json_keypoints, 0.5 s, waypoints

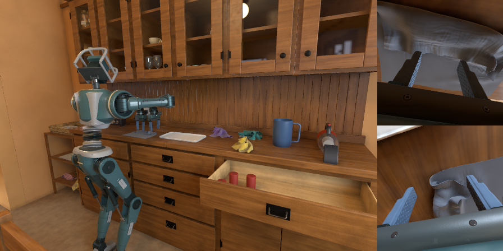R 456 -89 244, 0 0 -100, -100 -4 0, 82. L 427 56 232, -9 -1 -100, 1 -100 1, 59. Base. Camera -770 -1289 599, 80 56 -20, 57 -82 -3
{"right": {"points": [455.9, -89.5, 364.4, 506.8, -87.1, 244.4, 405.0, -91.6, 244.4]}, "left": {"points": [438.5, 56.5, 351.6, 427.6, 16.3, 232.3, 427.2, 95.2, 231.9]}, "base": [0.0, 0.0, 0.000]}

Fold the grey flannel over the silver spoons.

{"right": {"points": [456.0, -82.9, 365.3, 506.9, -80.4, 245.3, 405.1, -85.0, 245.3]}, "left": {"points": [441.3, 72.5, 361.1, 444.9, 20.8, 241.5, 419.8, 119.7, 241.5]}, "base": [0.0, -0.2, 0.000]}
